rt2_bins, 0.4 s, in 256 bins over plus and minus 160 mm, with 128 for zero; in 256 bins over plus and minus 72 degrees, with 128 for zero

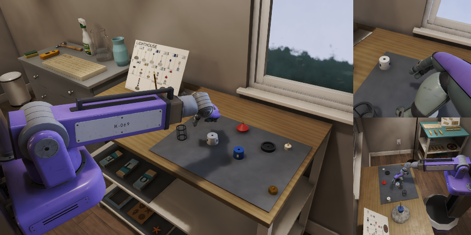R 646 78 901, -6 46 -88, 99 13 0, 66, tips 15 7 122, 24 88 123, 6 88 123, -8 32 78, -18 32 71. Camera 23 -703 1565, 45 71 -54, 81 -58 -9

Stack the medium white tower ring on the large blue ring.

0 138 79 112 129 128 128 73 128 128 128 128 128 128 128 128 128 128 128 128 128 128 128
